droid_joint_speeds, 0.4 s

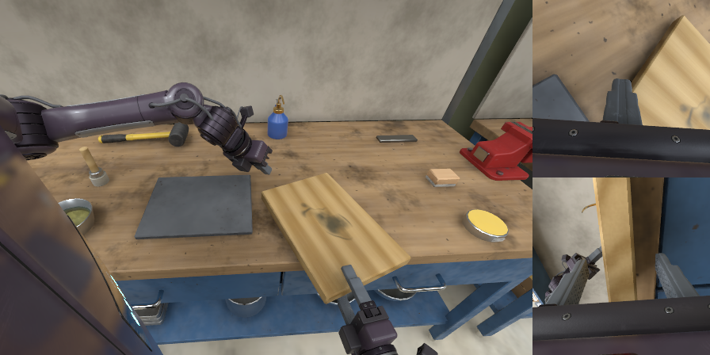R joints 29 47 -99 81 47 29 -34, 440 -86 15, 60 80 0, 0 0 -100, 76. L joints 18 50 -30 105 -47 -39 105, 553 223 79, 57 -18 -80, 11 -95 29, 0. Torso joints 765. Camera 143 -124 502, 58 49 -64, 66 -75 2

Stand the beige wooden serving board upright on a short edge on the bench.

[0.05, -0.13, 0.04, -0.08, -0.09, -0.03, 0.00, 0.31, 0.20, 0.16, 0.28, 0.14, -0.60, 0.16, 0.41, 1.00, 0.001]
